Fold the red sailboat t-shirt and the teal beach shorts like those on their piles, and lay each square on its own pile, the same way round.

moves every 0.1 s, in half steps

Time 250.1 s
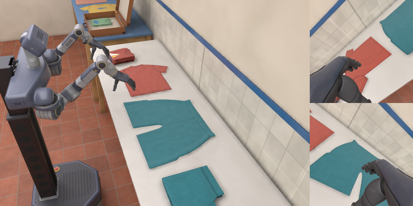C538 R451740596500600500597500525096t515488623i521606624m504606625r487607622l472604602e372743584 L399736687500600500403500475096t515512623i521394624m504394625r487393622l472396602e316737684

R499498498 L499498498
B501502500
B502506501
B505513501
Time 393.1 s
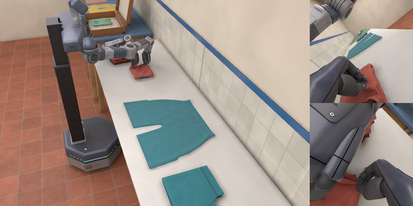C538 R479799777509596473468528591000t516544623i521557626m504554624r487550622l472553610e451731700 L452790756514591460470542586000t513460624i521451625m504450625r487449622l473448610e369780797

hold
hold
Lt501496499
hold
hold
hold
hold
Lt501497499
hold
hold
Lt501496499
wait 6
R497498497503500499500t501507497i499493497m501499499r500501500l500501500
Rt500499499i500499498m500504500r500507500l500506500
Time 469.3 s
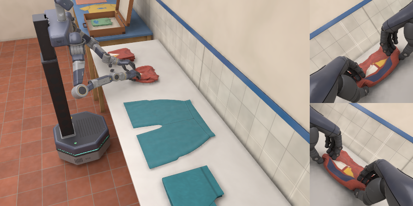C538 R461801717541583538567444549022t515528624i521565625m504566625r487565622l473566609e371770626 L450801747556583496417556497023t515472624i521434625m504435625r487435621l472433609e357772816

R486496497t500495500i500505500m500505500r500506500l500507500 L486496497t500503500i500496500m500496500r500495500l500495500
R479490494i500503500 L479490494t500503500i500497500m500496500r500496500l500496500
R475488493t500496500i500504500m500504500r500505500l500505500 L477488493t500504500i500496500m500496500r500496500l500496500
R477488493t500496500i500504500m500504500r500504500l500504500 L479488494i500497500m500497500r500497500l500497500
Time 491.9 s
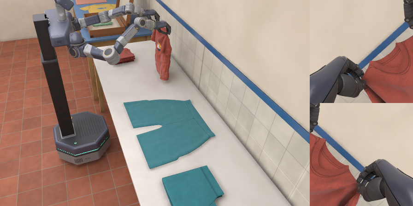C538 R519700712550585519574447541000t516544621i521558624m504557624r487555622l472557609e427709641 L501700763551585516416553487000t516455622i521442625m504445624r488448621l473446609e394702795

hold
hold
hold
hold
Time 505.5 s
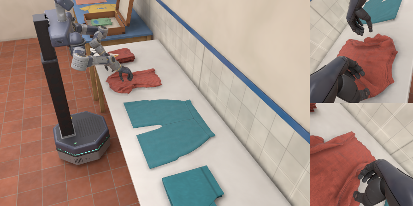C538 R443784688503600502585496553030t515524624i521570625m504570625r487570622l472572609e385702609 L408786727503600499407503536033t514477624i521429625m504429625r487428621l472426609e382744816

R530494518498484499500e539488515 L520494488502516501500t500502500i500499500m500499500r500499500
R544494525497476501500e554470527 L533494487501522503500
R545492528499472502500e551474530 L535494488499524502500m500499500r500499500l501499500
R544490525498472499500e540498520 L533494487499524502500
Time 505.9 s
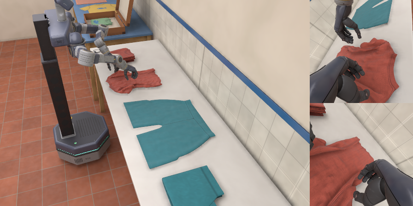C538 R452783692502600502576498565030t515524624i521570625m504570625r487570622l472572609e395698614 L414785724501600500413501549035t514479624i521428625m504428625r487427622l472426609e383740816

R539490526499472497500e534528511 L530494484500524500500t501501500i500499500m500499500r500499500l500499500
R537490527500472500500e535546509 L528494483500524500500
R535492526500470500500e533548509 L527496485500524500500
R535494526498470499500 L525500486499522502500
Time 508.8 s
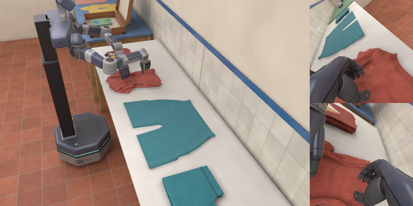C538 R476780713500600500509500600030t515524624i521570625m504570625r487570622l472572609e426721630 L433792712500600500458500591039t515480624i521426625m504426625r487426622l472423609e390740806

R481498523 L481498523 B505489498
R480498525e507490509 L480498525 B505488498
R479498528500498500500e507488509 L479500526500498500500 B505487497
R476498530 L477500528 B505486497
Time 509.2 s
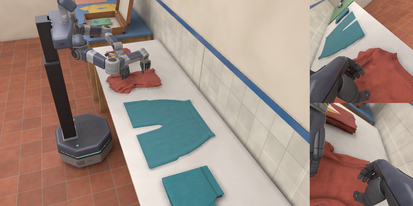C538 R477780714500600500509500600030t515524624i521570625m504570625r487570622l472572609e430719627 L433792712500600500458500591039t515480624i521426625m504426625r487426622l472423609e392739807

R474498529 L475498527 B505486497
R476498530 L475498527 B506485497
R476498532501498498500 L476500530500498500500 B506485497
R476500532 L476500530e477496528 B506485497
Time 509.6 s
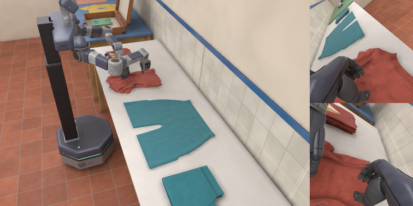C538 R476780714500600500509500600030t515524624i521570625m504570625r487570622l472572609e436718623 L433792712500600500458500591039t515480624i521426625m504426625r487426622l472423609e393740808

R476498532500498500500 L475498529 B506485497
R474498531 L475498529 B506485497
R474500531 L475500529500498500500 B506485497
R476498532e512490519 L477500530 B506485497
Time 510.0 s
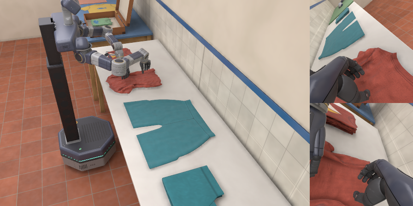C538 R476780714500600500509500600030t515524624i521570625m504570625r487570622l472572609e442717619 L433792712500600500458500591039t515480624i521426625m504426625r487426622l472423609e393740808

R477498530500498500500e512488521 L477500528 B505485497
R478498528 L478500526 B505486497
R476498526500498500500 L478498526502498501500e478496522 B505487498
R478496526 L479496525e478488520 B505488498
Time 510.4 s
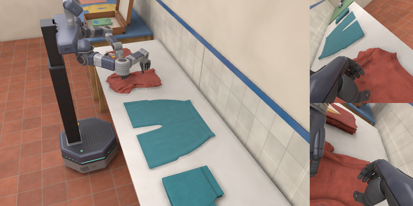C538 R476779714500600500509500600030t515524624i521570625m504570625r487570622l472572609e448714617 L433792712500600500458500591039t515480624i521426625m504426625r487426622l472423609e393740808

R479500525 L480500521 B504488498
R482500523 L483500520 B504489498
R485498518 L484498518 B504490498
R486498516500498500500 L486500516500498500500 B504492498
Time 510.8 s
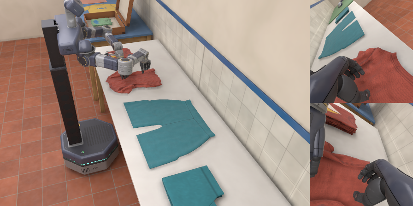C538 R476780714500600500509500600030t515524624i521570625m504570625r487570622l472572609e452713616 L433792712500600501458500591039t515480624i521426625m504426625r487426622l472423609e392740807

R487500515 L487500515 B503493498
R487500513 L489500513 B502494499
R490498511 L491498510 B502495499
R494498506 L492498506 B501496499
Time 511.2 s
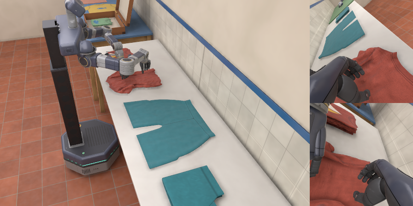C538 R476780714500600500509500600030t515524624i521570625m504570625r487570622l472572609e455713615 L433792713500600500458500591039t515480624i521426625m504426625r487426622l472423609e391740807

R495498503
hold
R497498501
hold
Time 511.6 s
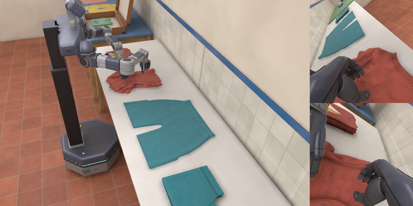C538 R476780714500600500509500600030t515524624i521570625m504570625r487570622l472572609e455713615 L433792712500600500458500591039t515480624i521426625m504426625r487426622l472423609e391740807

hold
hold
R501502504503500499500 L498494508500504500500l500501500
R505504510504500499500 L495488515500508500500t500499500i500501500m500501500r500501500
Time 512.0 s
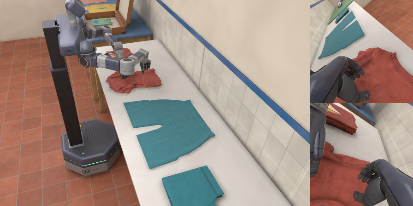C538 R477780715500600501509499600030t515524624i521570625m504570625r487570622l472572609e455713615 L433792713500600500459500591039t515480624i521426625m504426625r487426622l472423609e391740807

R508504515506500500500 L495486522500510500500
R507506517508500501500 L496486526500512500500
R509506518509498499500 L497484528500514500500
R511506518509498499500 L494484530500514500500r500501500l500501500
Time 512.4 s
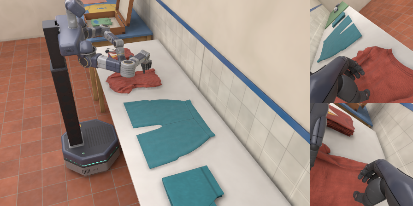C538 R479781718500600506509494599030t515524624i521570625m504570625r487570622l472572609e456718616 L433789718500600500468500595037t515479624i521427625m504427625r487426622l472424609e387738810

R510506520511500499500 L494486530500514500500t500495500i500503500m500502500
R512508521511500499500 L496488532500516500500t500499500i500501500r500501500l500502500
R512510521511500497500 L495492534500516500500t500496500i500503500
R514510521511500497500 L496494537500516500500t500501500i499500500r500501500e480496510
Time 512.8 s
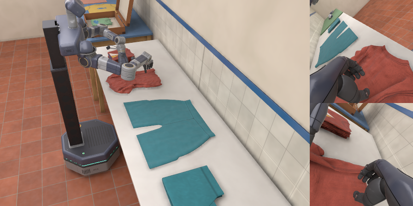C538 R482783723501599514508486599030t515524624i521570625m504570625r487570622l472572609e456725618 L432786726500600500479500598033t515477624i521429625m504429625r487427622l472426609e382737813

R513508523511498499500 L496496537499516502500e482496509
R513508523511498499500 L496498537499514502500e483500507
R514510521511500499500 L496500537500514500500e483500507
R514508521511500497500 L496502537501514498500t500499500i501501500r500501500e484502505
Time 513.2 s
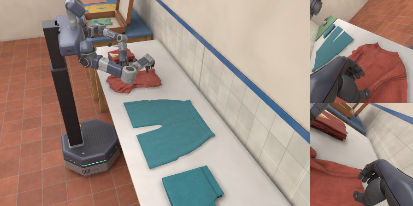C538 R485786729501597522507478597030t515524624i521570625m504570625r487570622l472572609e456732621 L431786734500600499490501600033t515477624i520429625m504429625r487428621l472426609e378737815

R512508521511500497500 L496502537502514501500
R510508520511500499500 L497502535502512501500t500499500l500501500
R513508519511500499500 L498502533500512500500m500501500
R511506518509498499500 L498504531500512500500
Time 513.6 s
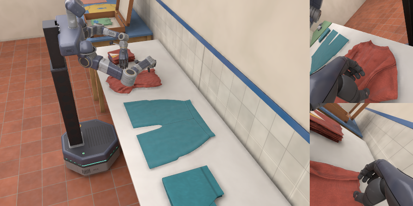C538 R489788734502595530507470595030t515524624i521570625m504570625r487570622l472572609e455739624 L431786742500600500500500600032t515477624i521430625m504429625r487429621l472427609e374737816

R509506518509498499500 L499506529500510500500
R510506516509500499500 L497506528500510500500
R508506513507500498500e499514515 L498506525502508501500
R504504512506500500500 L498504518502508501500
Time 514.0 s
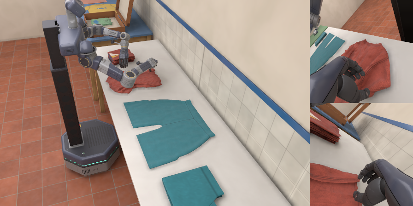C538 R491789737502593535506464593030t515524624i521570625m504570625r487570622l472572609e455744627 L431788748500600500507500600032t515477624i521430625m504430625r487429621l472427609e372738816

R503502505 L499502510
hold
L498500499
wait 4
L499498496
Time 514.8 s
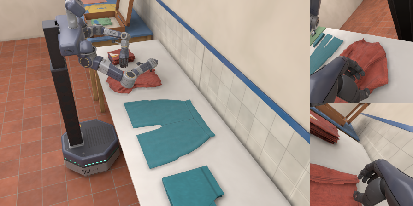C538 R492790739502593537506463593030t515524624i521570625m504570625r487570622l472572609e455745628 L431788750500600500510500600032t515477624i521430625m504430625r487429621l472427609e372738816

hold
hold
L498500499
hold
R499500504498500499500 L496502499498500499500
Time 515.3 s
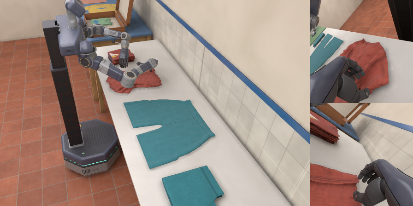C538 R492790739502593537506463593030t515524624i521570625m504570625r487570622l472572609e455745628 L431788750500600500510500600032t515477624i521430625m504430625r487429621l472427609e373738816

R499500515494498498500 L494506500498502499500e498502499
R499500523492496499500 L490508499497502501500e496502501
R500500525492496499500 L489510501496502501500e494506500
R500502525489496501500 L488514498496504501500
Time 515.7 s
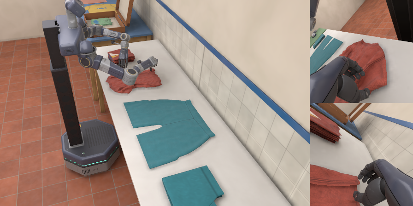C538 R492790743501595533504467594030t515524624i521570625m504570625r487570622l472572609e457742633 L430790749500600498511502599032t515477624i521430625m504430625r487429621l472427609e371739816

R500502527487494500500 L488514498496504501500
R500506527487494500500 L488516498496504501500
R500508525488494498500 L490518499494502500500
R499510523486494498500 L492518499494502500500
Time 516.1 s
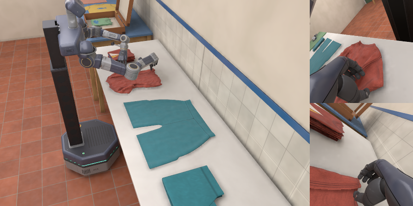C538 R492792749500597523499477597030t515524624i521570625m504570625r487570622l472572609e460738643 L427794749499600494514506599032t515477624i521430625m504430625r487429621l472427609e369743815

R498512518485494499500 L492518499496504501500
R499514516485494499500 L494518500496504501500
R499516515487494500500 L496518499496504501500
R499516510487496500500t500501500i500499500m500499500r500499500l500499500 L498518499
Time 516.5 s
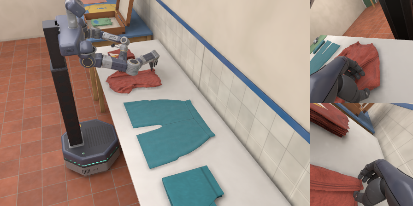C538 R492795752499599512495488599030t515524624i521570625m504570625r487570622l472572609e460736654 L426798749498599490516510598032t515477624i521430625m504430625r487429621l472427609e367746814

R499514504488496498500 L499518497
R497516501492496499500 L499516497
R498520499 L499514497
R499522497e497508510 L499514497e503500499
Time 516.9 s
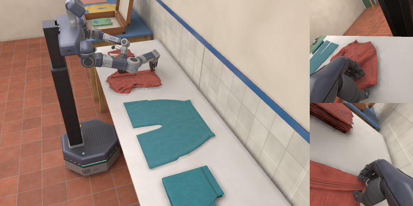C538 R492799753499600506492494600029t515525624i521569625m504569625r487569622l472571609e459736659 L426802749498599490517511598032t515477624i521430625m504430625r487429621l472427609e367748813

R499522497 L499512497
R499516497 L499508497
hold
R498500499t500503500i500498500m500499500r500494500l500494500 Lt500498500i500501500m500501500r500506500l501506500
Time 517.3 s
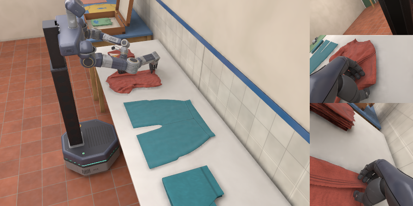C538 R492803753499600506492494599028t515525624i521569625m504569625r487569622l472571609e459737660 L426803749498599490516510598031t515476624i521430625m504430625r487429621l472427609e368748813

Rt501509498i500495499m500498499 Lt500491498i499505499m500503499
R500500500t501515496i500492498m500496499r500495500 L497506495t501485497i499508499m500504499
R500498500t501516496i499492498m500495499r500497500l500497500 Lt501484496i500508498m500504499r500502500l500502500
R497498501 L497502495t501489497i500506498m500504499r500502500l500502500
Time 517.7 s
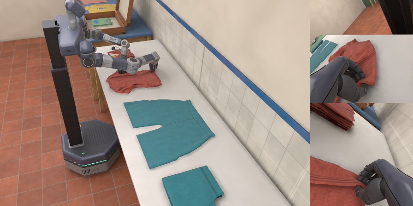C538 R493803753499600506492494600009t516539621i521561624m504565624r487563622l472565609e459738660 L426804749498599490517510598013t516464621i521437624m504434624r487435621l473433609e368748813

Ri500496499m500497499r500498500l500498500 Lt500493499i500505499m500504500r500503500l500504500
Rt501504499i500496500m500497500r500497500l501497500 L497500497m500503500r500503500
R498498499t501504499r500497500 L497500495t500497500i500503500m500503500r500503500l500503500
R497500501t501505499i500495499m500497500r500497500l500497500 Lt500496499i500505500m500504500r500504500l500503500
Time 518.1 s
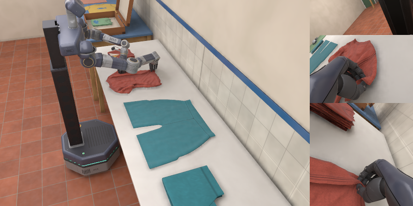C538 R492803754499600506492494600003t516542621i521559624m504561624r487560622l473562609e459737660 L426804748498599490517511598004t516458621i521440624m504438624r487439621l473437609e368749813

Rt501506498i500495498m500497499r500497500l500497500 Lt500495498i500505499l500503500
Ri500494499m500497500 L499500497i500505498m500503499r500503500l500503500
R497498501t501507498r500498500l500498500 L499502496t500494498i500506498m500503499r500503500l500503500
Rm500497500 Lr500502500
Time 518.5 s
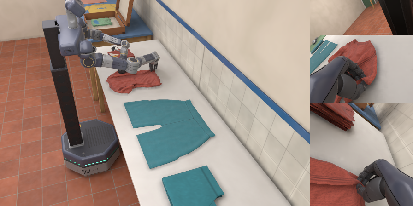C538 R492803754499600506492494600001t516542622i521558625m504559624r487557622l472559609e458738661 L426804748498599490517511598001t516458621i521442624m504441624r487443622l473441609e368749813

Rt501508497i500493498m500497499r500498500l500498500
R498500499t501509497m501496499r500498500l500498500 L497502497t500493498
R499500502 L497502495m500502500r500501500
Ri499493497 Ll500501500
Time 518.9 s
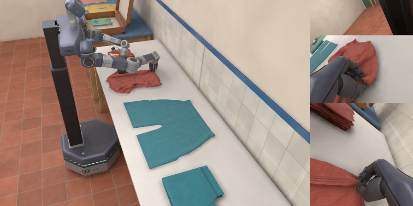C538 R492803755499600506492494600001t516542622i522558625m504558624r487555622l472557609e458738662 L426804747498599489517511598001t517458621i521442624m504442624r487444622l473442609e368749813

R497500501t500510496i499492497r500499500l500499500
Rm500497499 L499502497i499507498
hold
Lt500493497m500502499
L499502497t500492497r500501500
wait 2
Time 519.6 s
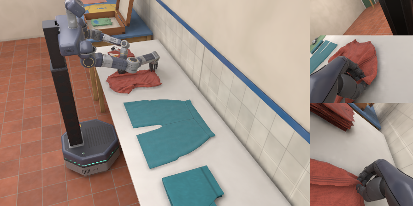C538 R492803755499600506492494600001t516542622i521558625m504557625r487554622l472555609e458738662 L426804747498599490517511598001t516458621i520442624m504442624r487445622l472443609e368749813

Ll500501500
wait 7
R498496499 L496494499500498500500
R497492501 L494486500503494499500
R497488503501498498500r500499500 L493480502503494499500i500508498
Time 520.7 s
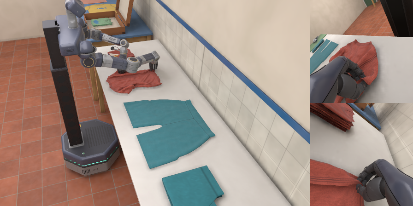C538 R492803756499600506492494599001t516542622i521558625m504557625r487554622l472555609e458737662 L425802747499600490514510599001t516458621i520441625m504442624r487445621l472444609e367748813

R497486503 L491478501502494501500
R497486501500498500500 L492476499502492501500m501503500
R498488499 L492476498503492499500r500501500
R498488499502498501500 L492476498503492499500t500491497i500508497l500501500e491484508
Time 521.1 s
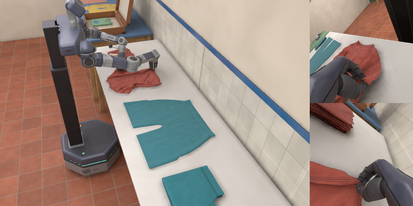C538 R492800756499600506490494599001t516542622i521558625m504557625r487553622l472555609e458736663 L424797748499600492509508599001t516458622i521442625m504443625r487446622l472444609e364746815

R498486499502496501500 L492474498502492501500m500503499e493482508
R499486497 L492474498502492501500t500490497r500501500
R497486497503498499500 L493474496502492501500i499509497
R498484493504498499500 L494472494504490499500
